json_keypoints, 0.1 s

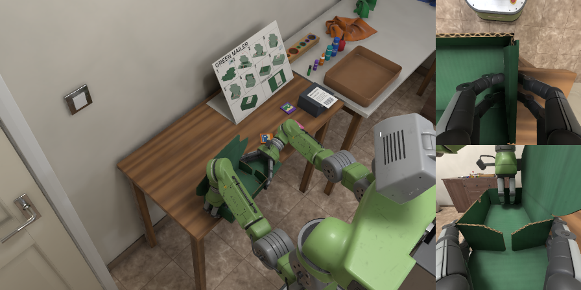R 528 -99 812, -3 97 -22, 100 3 0, 126, tips 19 -84 142, 18 80 145, -18 76 146, -18 -77 145. L 518 99 798, 0 3 -100, -3 100 3, 15, tips 19 18 144, 18 -14 142, -18 -13 142, -18 18 145. Base. Camera -10 659 2182, 42 -45 -79, -72 -69 0
{"right": {"points": [531.1, -216.4, 838.3, 454.6, -101.6, 811.9, 600.6, -97.3, 811.7], "thumb": [18.6, -83.9, 141.6], "index": [18.4, 80.2, 145.0], "middle": [-18.4, 75.8, 146.5], "ring": [-18.4, -76.6, 145.4]}, "left": {"points": [518.0, 95.3, 918.4, 517.3, 116.3, 798.9, 518.5, 81.2, 797.9], "thumb": [18.6, 17.6, 144.3], "index": [18.4, -13.5, 142.4], "middle": [-18.4, -12.6, 142.2], "ring": [-18.4, 18.0, 144.8]}, "base": [0.0, 0.0, 0.000]}

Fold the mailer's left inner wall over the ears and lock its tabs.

{"right": {"points": [531.7, -216.6, 838.4, 454.6, -102.2, 812.0, 600.6, -97.2, 811.6], "index": [18.4, 78.5, 145.9], "middle": [-18.4, 74.8, 146.5], "ring": [-18.4, -69.2, 148.0]}, "left": {"points": [518.3, 96.3, 917.5, 517.2, 129.4, 798.2, 519.3, 68.5, 796.9], "thumb": [18.6, 26.1, 145.9], "index": [18.4, -32.5, 146.4], "middle": [-18.4, -28.8, 145.6], "ring": [-18.4, 28.0, 145.8]}, "base": [0.0, 0.1, 0.000]}
